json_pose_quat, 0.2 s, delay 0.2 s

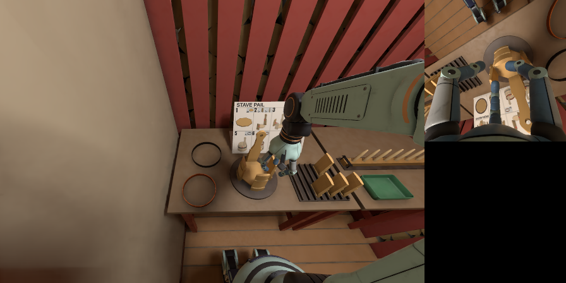R 318 -28 238, -10 -1 -100, 84 53 -9, 42, tips 0 -29 147, 25 15 147, -25 15 147. Base. Camera 50 209 700, 65 -1 -76, -2 -100 0
{"arm": {"position": [0.318, -0.028, 0.238], "rotation": [0.041, -0.482, -0.875, 0.026], "gripper": 0.042, "thumb": [0.000, -0.029, 0.147], "index": [0.025, 0.015, 0.147], "middle": [-0.025, 0.015, 0.147]}, "base": [0.000, 0.000, 0.000]}

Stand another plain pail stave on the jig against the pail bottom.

{"arm": {"position": [0.294, -0.103, 0.239], "rotation": [-0.009, -0.751, -0.660, -0.011], "middle": [-0.025, 0.015, 0.146]}}
